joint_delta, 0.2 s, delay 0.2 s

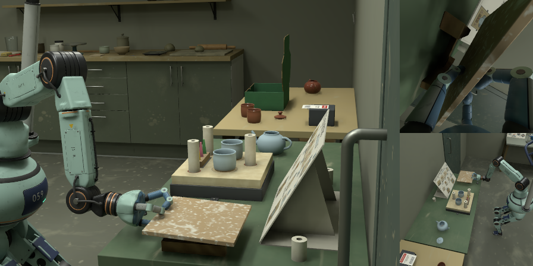R joints 34 56 104 -33 -77 11, 589 -275 828, 99 -2 -11, 11 0 99, 18, tips 0 -10 151, 17 11 109, -17 11 109. Torso joints 213. Base. Camera 977 -1531 1362, -24 94 -24, 97 24 -3

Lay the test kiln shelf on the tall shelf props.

R501494507507466496506t500537474i499494496m501494496 B500500500
